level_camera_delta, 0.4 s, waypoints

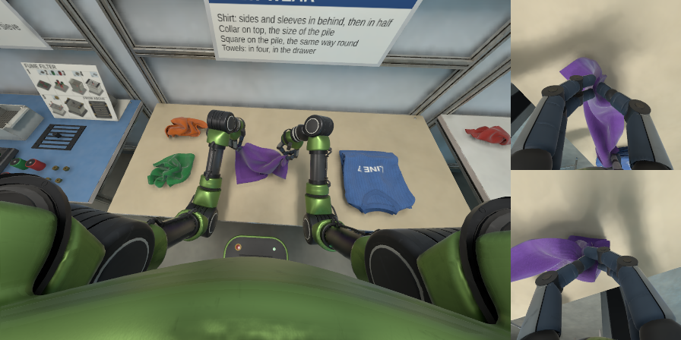R 148 669 417, 0 100 -1, 91 0 -41, 0, tips 0 -10 141, 12 -8 142, -12 4 146. L -79 668 470, 1 100 -1, 51 0 86, 0, tips 0 8 145, 12 -8 146, -12 -7 146. Base. Head 3 63. Camera 1645, 0 89 45, 100 0 0

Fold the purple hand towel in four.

R505537551501496500500t500522487i500485489m500475485 L499538544501499500500t500468478i500526486m500525486 B500500500
